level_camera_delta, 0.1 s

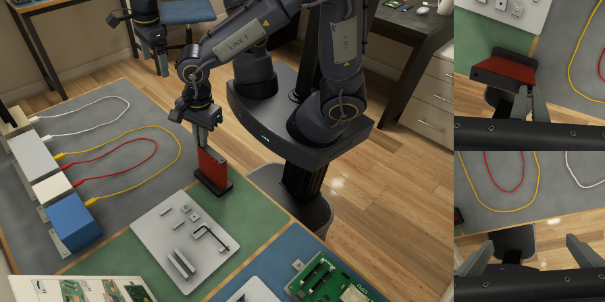R -211 462 793, 0 100 0, -57 0 82, 110. L -72 562 576, 0 100 0, -84 0 55, 7. Base. Camera 699, -1 72 69, 100 1 0

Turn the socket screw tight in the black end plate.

R500500500500500500500 L500500500500561499493 B500500500
